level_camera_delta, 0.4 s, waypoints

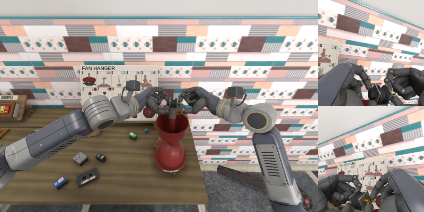R 67 293 411, -87 48 13, -2 -30 95, 2, tips 19 34 106, 18 58 107, 6 45 63, -10 43 56, -22 42 51. L 36 296 413, 84 53 13, 1 22 -97, 10, tips 17 -30 105, 21 -64 107, 6 -45 62, -10 -43 56, -22 -42 51. Base. Head 0 36. Camera 1380, 0 59 81, 100 0 0

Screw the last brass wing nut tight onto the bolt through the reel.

R498502500499499500498t505522485i504482488m500499500r500500500l500500500 L502500500501499500496t501496501i497499501m500502512r500503511l501503509 B500500500
